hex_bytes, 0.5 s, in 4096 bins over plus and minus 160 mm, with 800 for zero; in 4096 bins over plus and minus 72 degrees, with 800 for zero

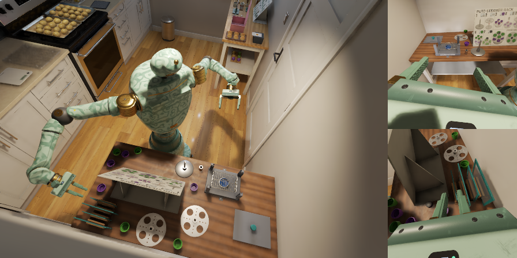R -496 984 243, 73 64 -21, -28 0 -96, 24. L 303 904 795, -15 34 -93, -93 27 25, 110. Base. Camera 1164, 6 83 56, 100 -7 0

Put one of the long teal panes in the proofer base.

800800800800800800C918008008008008008000007D87CA818
